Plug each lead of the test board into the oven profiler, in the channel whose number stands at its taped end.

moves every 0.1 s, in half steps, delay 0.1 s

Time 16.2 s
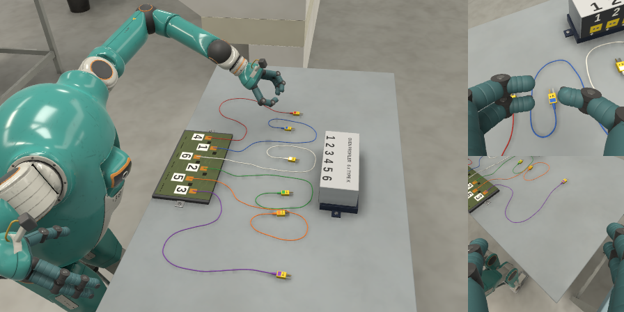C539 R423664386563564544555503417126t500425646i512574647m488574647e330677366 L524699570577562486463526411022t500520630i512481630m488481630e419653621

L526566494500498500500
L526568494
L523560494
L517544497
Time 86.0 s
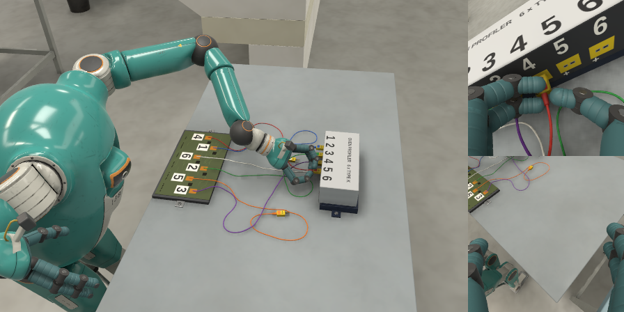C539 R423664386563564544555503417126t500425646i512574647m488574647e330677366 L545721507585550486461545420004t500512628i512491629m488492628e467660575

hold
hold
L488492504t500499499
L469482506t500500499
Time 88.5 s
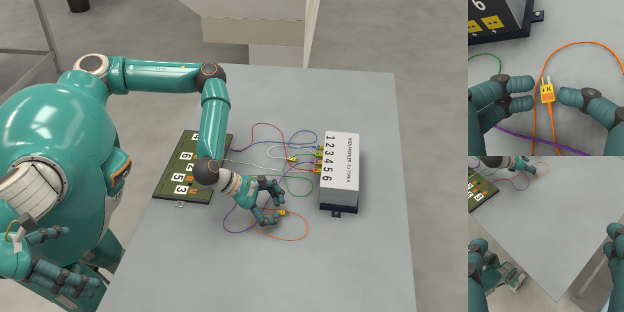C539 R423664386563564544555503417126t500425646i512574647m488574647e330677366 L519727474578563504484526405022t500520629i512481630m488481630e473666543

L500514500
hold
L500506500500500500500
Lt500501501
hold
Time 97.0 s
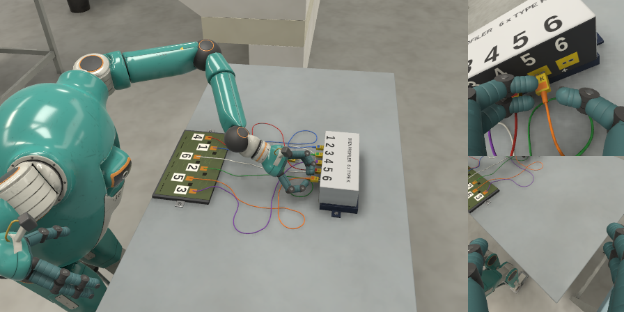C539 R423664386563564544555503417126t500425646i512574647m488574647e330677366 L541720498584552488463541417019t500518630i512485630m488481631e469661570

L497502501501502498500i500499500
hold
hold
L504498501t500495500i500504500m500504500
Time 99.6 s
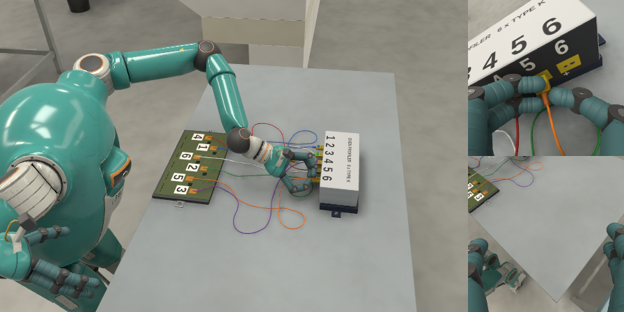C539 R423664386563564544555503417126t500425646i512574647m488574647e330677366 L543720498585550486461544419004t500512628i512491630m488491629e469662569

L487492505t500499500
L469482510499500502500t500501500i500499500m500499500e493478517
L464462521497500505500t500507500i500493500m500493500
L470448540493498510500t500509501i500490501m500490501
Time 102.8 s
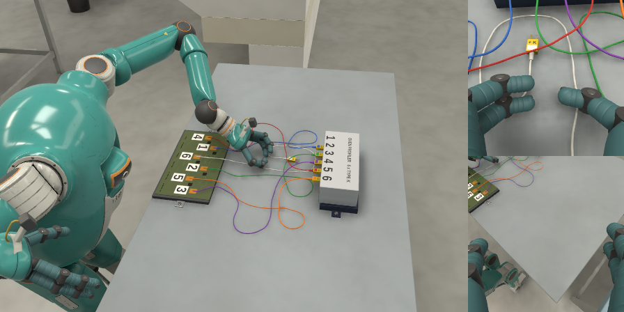C539 R423664386563564544555503417126t500425646i512574647m488574647e330677366 L513727531576563484475505403022t500520629i512481631m488481630e447661604

L481498504
L491490503
L499480502502502501500
L514474505510508500500
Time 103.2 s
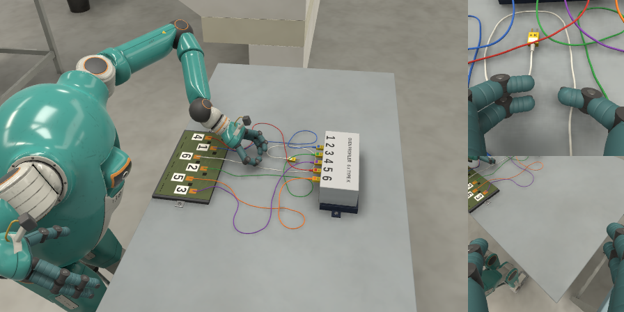C539 R423664386563564544555503417126t500425646i512574647m488574647e330677366 L509726531576563484475506403022t500520629i512481631m488481630e445660606

L524478507518516498500e501468496
L532490510522518496500e504474493
L535500509522518496500e507484493
L526508508517514497500e507494493
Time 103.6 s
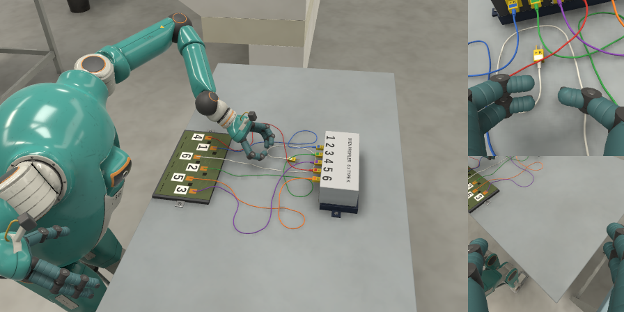C539 R423664386563564544555503417126t500425646i512574647m488574647e330677366 L515722533575564484465519408022t500520629i512481631m488481630e445655606

L518502505509508497500
L511500502
L504500501502502501500
L500500500
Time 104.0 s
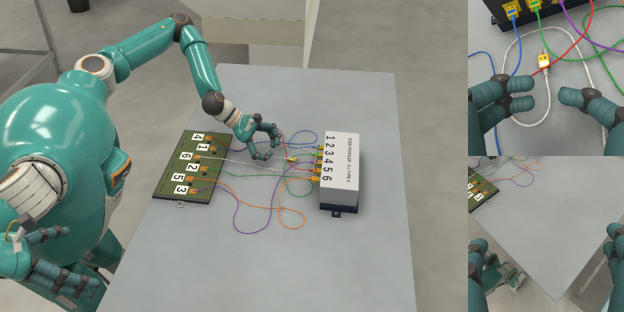C539 R423664386563564544555503417126t500425646i512574647m488574647e330677366 L518723534575564484460525412022t500520629i512481631m488481630e446654605

hold
L501500498498498499500
L507502493492494502500
L513504485486488503500
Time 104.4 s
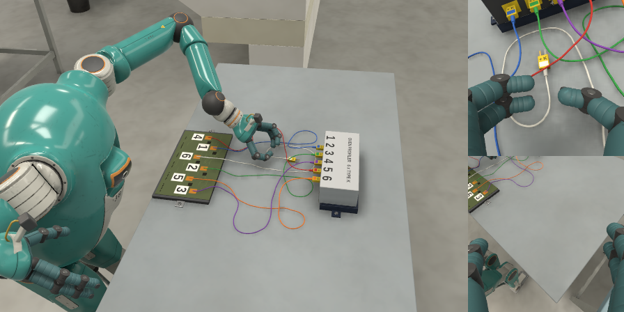C539 R423664386563564544555503417126t500425646i512574647m488574647e330677366 L518723534575564484460524411022t500520629i512481631m488481630e446654604

L517504478479482503500
L518506476476480503500
L515514481481484504500
L509522487488490504500
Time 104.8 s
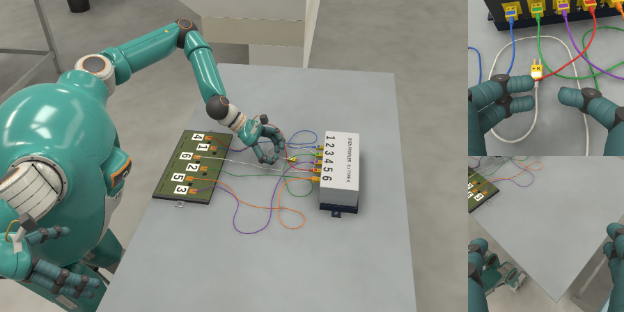C539 R423664386563564544555503417126t500425646i512574647m488574647e330677366 L522724529576563484472509405022t500520629i512481631m488481630e449658602

L506520494494496501500
L501516498
L500508500
hold
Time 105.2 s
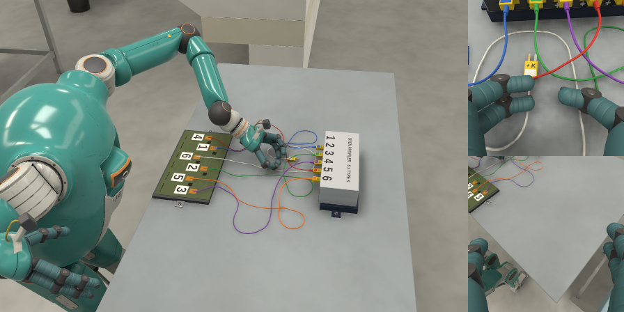C539 R423664386563564544555503417126t500425646i512574647m488574647e330677366 L523728528576563484475505403023t500520629i512481631m488481630e451661600

L500504500m500499501
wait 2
L497504501
L494504501
L488504504
L478506507
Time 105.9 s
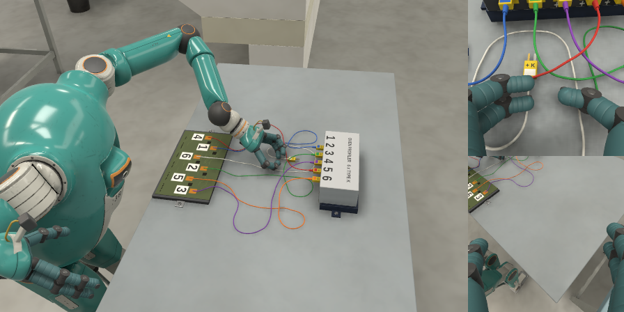C539 R423664386563564544555503417126t500425646i512574647m488574647e330677366 L523728528576563484474506403023t500520629i512481631m488481631e451662600

L469506510
L461504512e484496516
L458504512e482498517
L459504511e483500515
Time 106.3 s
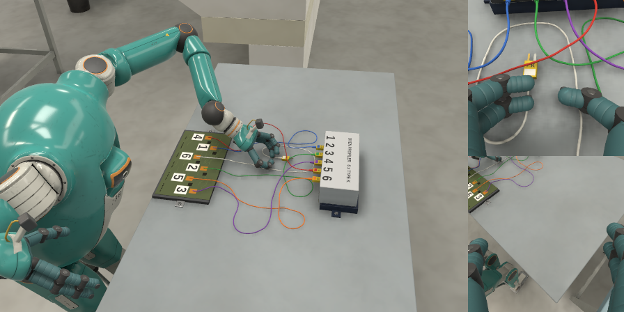C539 R423664386563564544555503417126t500425646i512574647m488574647e330677366 L517728530576563484474506404023t500520629i512481631m488481631e448661603

L464504510e484496516
L473504508
L484492506
L495480504500500500500
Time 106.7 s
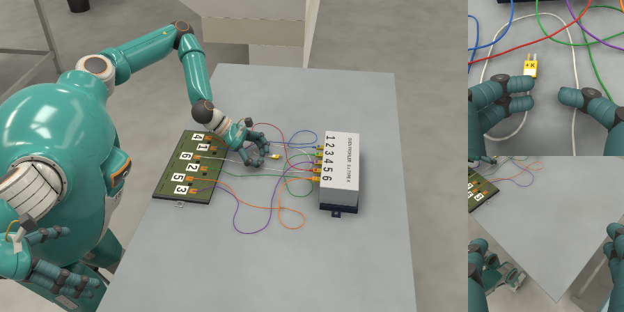C539 R423664386563564544555503417126t500425646i512574647m488574647e330677366 L510728531576563484474506404023t500520629i512481631m488480631e445661606

L512472503508508498500
L525474505519516496500
L533486508522518496500
L535500509522518496500
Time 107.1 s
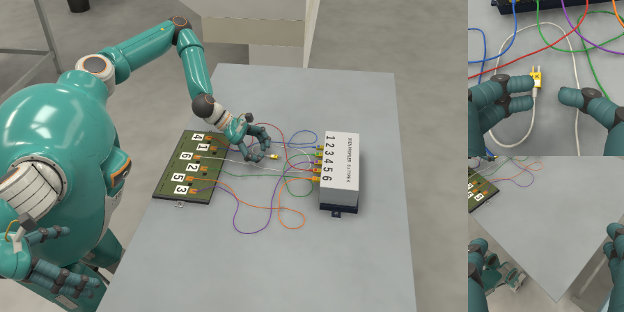C539 R423664386563564544555503417126t500425646i512574647m488574647e330677366 L512723532575564484469513406023t500520629i512481631m488480631e444657606

L529504507517514497500
L520502506508508498500
L509502504
hold
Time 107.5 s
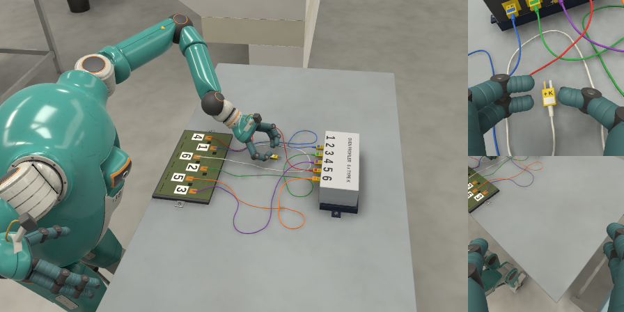C539 R423664386563564544555503417126t500425646i512574647m488574647e330677366 L518723534575564484460524412023t500520629i512481631m488480631e445655605

L500500500502500501500
hold
hold
L497508501
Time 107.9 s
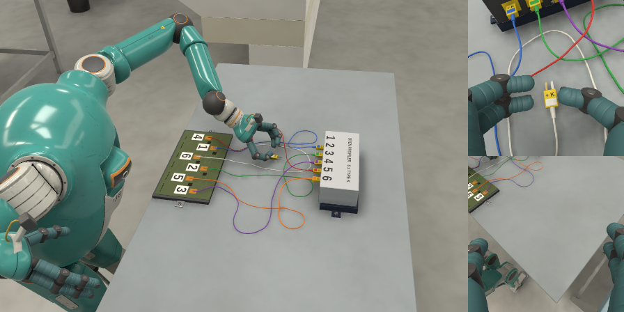C539 R423664386563564544555503417126t500425646i512574647m488574647e330677366 L518723534575565484460525412023t500520629i512481631m488480631e446655605

L493516500500502500500
L493520500
L497522501498502499500
L500518500
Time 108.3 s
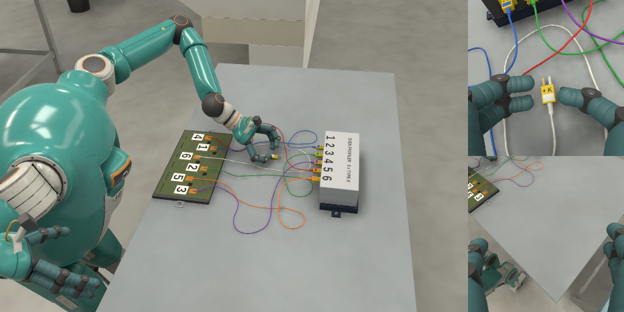C539 R423664386563564544555503417126t500425646i512574647m488574647e330677366 L517726534574565483459525412023t500520629i512481631m488480631e445656605

L500512500e503504495
L500506500e503500495
Le502500497
hold
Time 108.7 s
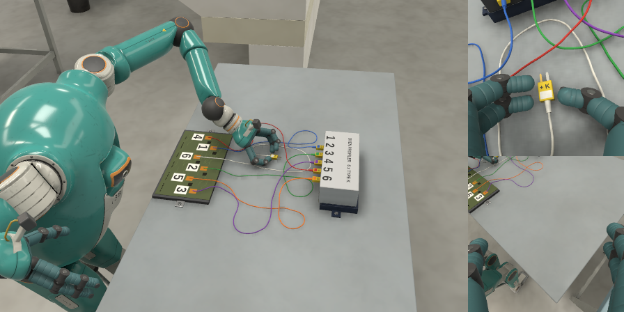C539 R423664386563564544555503417126t500425646i512574647m488574647e330677366 L518728534575564482459524412023t500520629i512481631m488480631e446658605

hold
L499504502503500499500t500495501i500505500m500506500
hold
Li500505499
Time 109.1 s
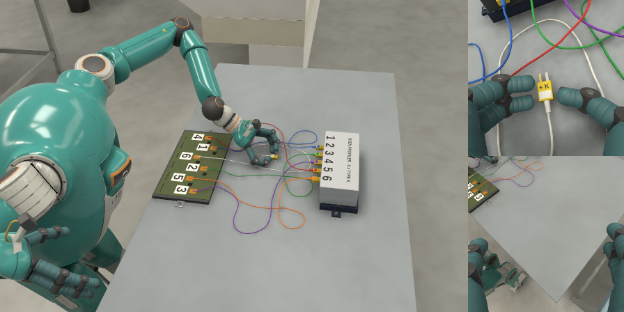C539 R423664386563564544555503417126t500425646i512574647m488574647e330677366 L517728534575564482458524412019t500518629i512483631m488482631e446657605

Lt500496500i500505500m500506500
Li500505500m500506500
Lt500497499i500505500
L500504500t500502499i500505500m500500499
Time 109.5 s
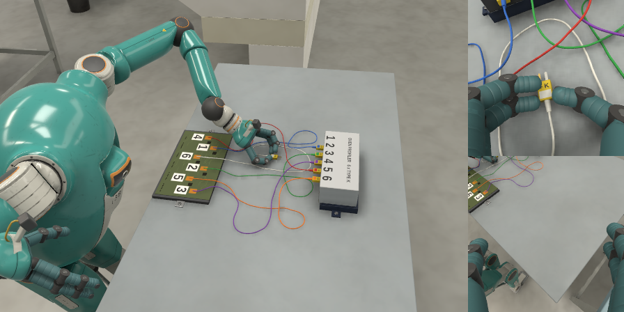C539 R423664386563564544555503417126t500425646i512574647m488574647e330677366 L517728534575564483459525413010t500515630i512488631m488487631e446657605

Li500505500
Li500505500
Lt500496499i500502499m500503499
Lt500490496i500505496m500508497
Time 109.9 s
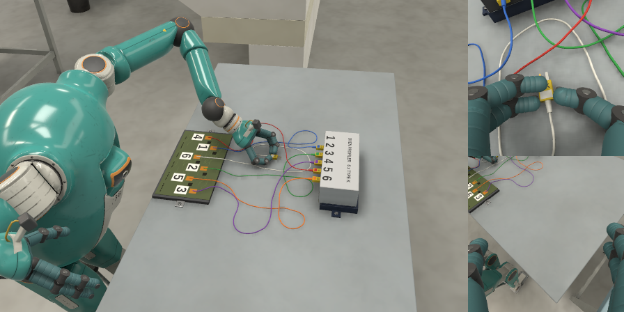C539 R423664386563564544555503417126t500425646i512574647m488574647e330677366 L518728534575564483459525413009t500516629i512494631m488487630e446657605

Lt500485492i500508493m500512494
L500498500t500485490i500509493m500514492
L500490500t500485490i500507496m500516492
L500478500t500487492i500503500
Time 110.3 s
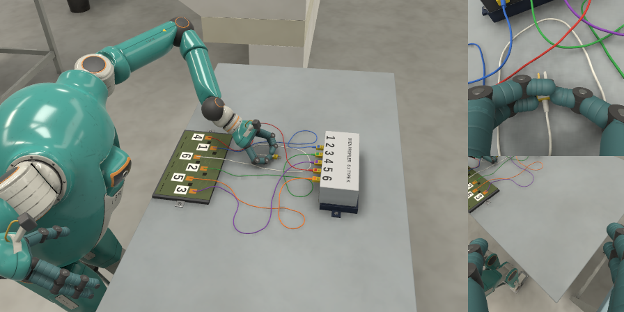C539 R423664386563564544555503417126t500425646i512574647m488574647e330677366 L517728534575564483459525413002t500512629i512501625m488485631e446657605

L500464500t500491495i500499502m500515493
L502460501t500495497i500497503m500513494
L500466500
L500476500t500494496
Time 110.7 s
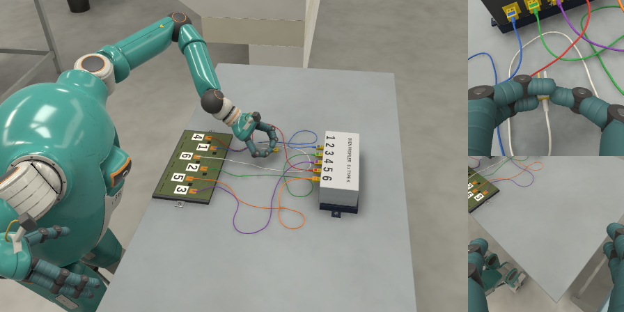C539 R423664386563564544555503417126t500425646i512574647m488574647e330677366 L517722534575564483459525413002t500512630i512501626m488485632e444654606

Lm500511494
hold
hold
L508494488
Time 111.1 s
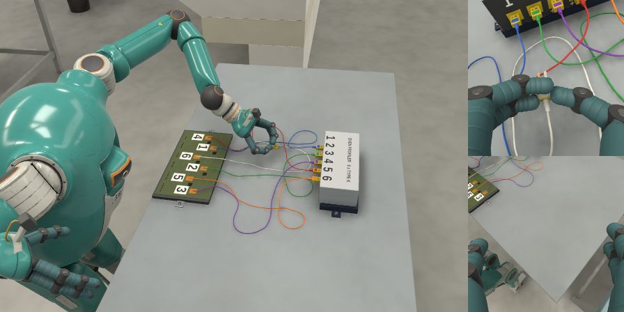C539 R423664386563564544555503417126t500425646i512574647m488574647e330677366 L517719534575564483458525413004t500513630i512499628m488486632e444652606

L515488474500498500500
L521480454e536492464
L525478438500496500500e549490446
L530480424502494501500
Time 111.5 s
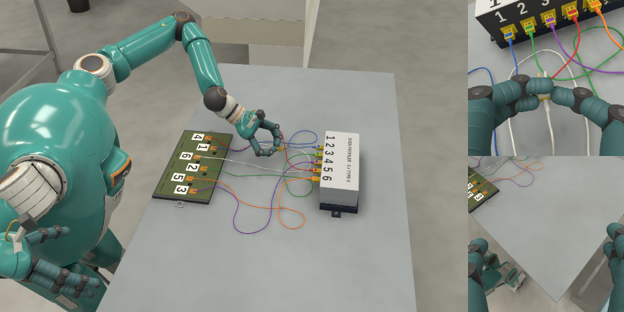C539 R423664386563564544555503417126t500425646i512574647m488574647e330677366 L521716527575564484459525412004t500513630i512499628m488486632e448651602

L529484411502494501500
L525496406502494501500
L523500405502494501500e554508406
L522508406500494500500e547510406
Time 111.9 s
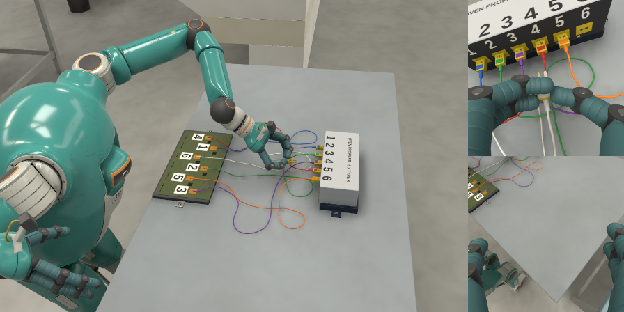C539 R423664386563564544555503417126t500425646i512574647m488574647e330677366 L527713511575565487463525411004t500513630i512499628m488486632e461652585

L526512411500496500500
L533522433500498500500
L539526456
L535522478t500491494i500501499m500513493
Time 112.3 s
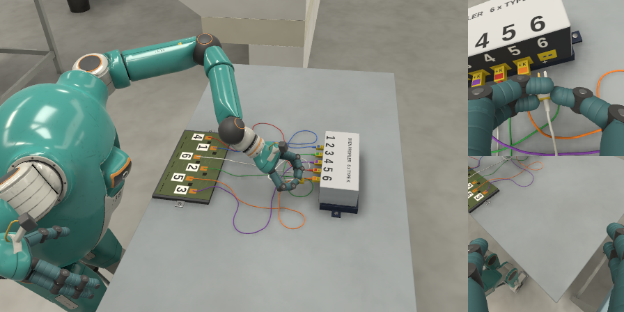C539 R423664386563564544555503417126t500425646i512574647m488574647e330677366 L534717492575566490466526410004t500513630i512499628m488486632e469655567

L525512488
L512504496t500493496i500500499m500512494
L503502499t500493495
Li500499500
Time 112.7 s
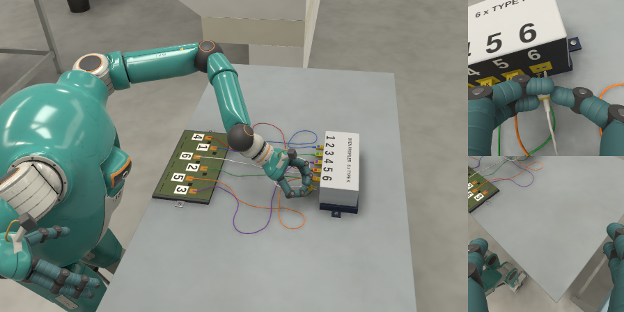C539 R423664386563564544555503417126t500425646i512574647m488574647e330677366 L538719489575566490465525410003t500513630i512499627m488486632e471658562

hold
hold
L503500499502500501500
L507500497
L507500497
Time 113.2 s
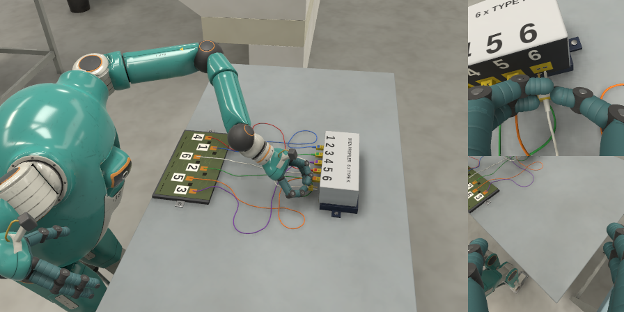C539 R423664386563564544555503417126t500425646i512574647m488574647e330677366 L539719489574566490465526410004t500513630i512499627m488486632e471658562

L506500499
L506500499
L506500499
L506500499
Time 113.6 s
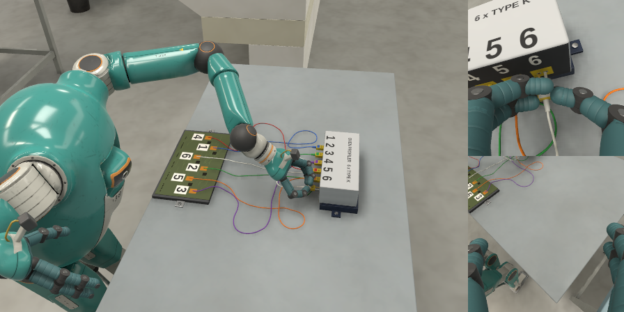C539 R423664386563564544555503417126t500425646i512574647m488574647e330677366 L540720489574566490465526410004t500513630i512499627m488486632e471658561

hold
L503500499
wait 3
L503500499
L506500499
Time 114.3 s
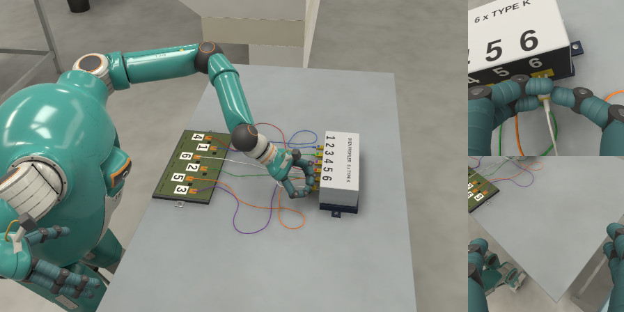C539 R423664386563564544555503417126t500425646i512574647m488574647e330677366 L541719489574566490465526410004t500513630i512499627m488486632e471658561

Lt500492496i500501500m500513493
L506500499t500490494i500502499m500514492
L507500497t500489493i500503498m500515491
L508500498t500487492i500504498m500517490
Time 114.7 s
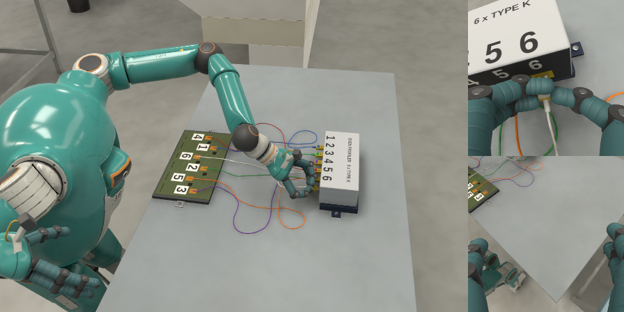C539 R423664386563564544555503417126t500425646i512574647m488574647e330677366 L541720489574566490465526410003t500513630i512499627m488486632e471658560

Lt500486491i500504498m500518489
Lt500484490i500504498m500519488
hold
Lt500483489i500504497m500521487
Lt500487492i500503498m500517491
L504500501499500497500t500496498i500501500m500506498
L502500501499500494500t500501500i500499500m500499500
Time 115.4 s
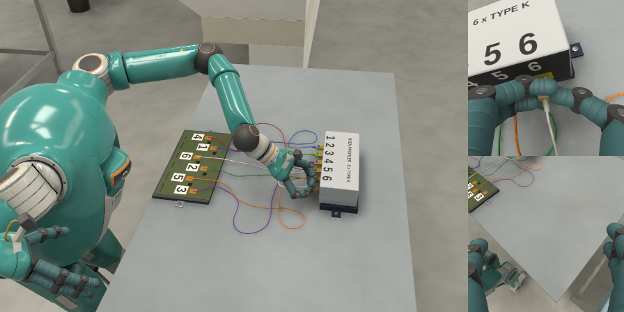C539 R423664386563564544555503417126t500425646i512574647m488574647e330677366 L542719489574566490465526410001t500512630i512502625m488486632e471658560

L502500501500500493500t500503500i500497500m500498500
L500500500499500494500t500504500i500496500m500496500
L498500499499500494500t500505500i500495500m500495500
L497500501500500493500t500504500i500486503m500495499
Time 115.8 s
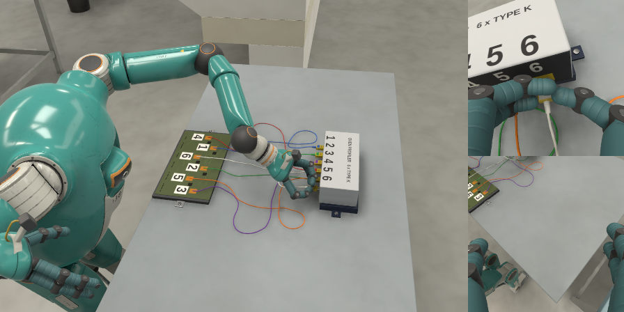C539 R423664386563564544555503417126t500425646i512574647m488574647e330677366 L542719489577563490466527410006t500515630i512500626m488484632e471659561

L494504501503504492500i500486504m500499499
L492504502508508488500i500488504m500501499
L489506502512514486500i500493502m500502499
L489506502515516486500i500496501
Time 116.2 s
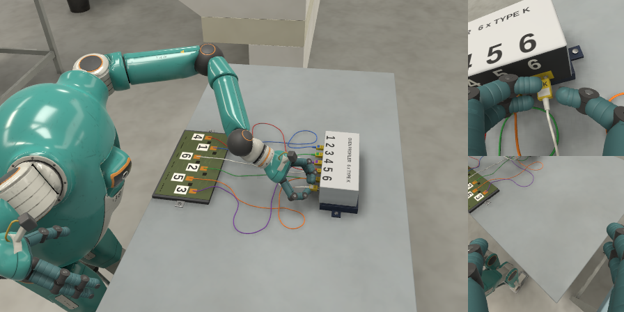C539 R423664386563564544555503417126t500425646i512574647m488574647e330677366 L541719489581558489466531411018t500518630i512487629m488481631e471660561

L491506503513514485500
L491506503511510488500m500501500e499498504
L493504503504506493500
L500500500502502497500
